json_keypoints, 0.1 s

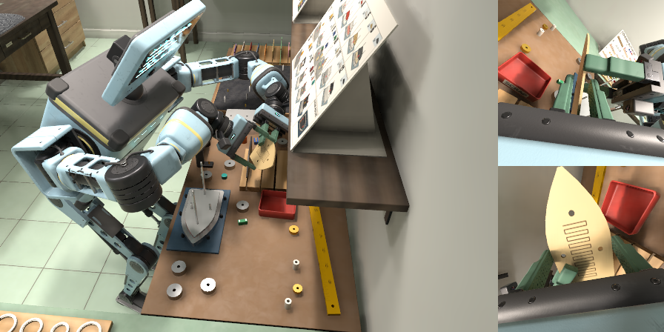R 549 48 172, 75 29 -60, -38 -57 -73, 89. L 551 83 178, 17 -95 -24, -75 -29 59, 24. Base. Camera 865 -768 862, -31 70 -65, 92 39 -1
{"right": {"points": [459.5, 14.0, 244.2, 569.5, 79.1, 212.1, 528.5, 17.3, 132.0]}, "left": {"points": [530.4, 197.9, 206.9, 534.6, 77.1, 190.5, 567.4, 89.7, 164.6]}, "base": [0.0, 0.0, 0.000]}

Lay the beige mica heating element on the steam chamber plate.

{"right": {"points": [459.2, 14.2, 244.7, 567.0, 76.0, 208.4, 530.5, 20.9, 136.8]}, "left": {"points": [527.1, 229.0, 218.9, 531.3, 108.2, 202.5, 564.1, 120.7, 176.6]}, "base": [0.0, 0.1, 0.000]}
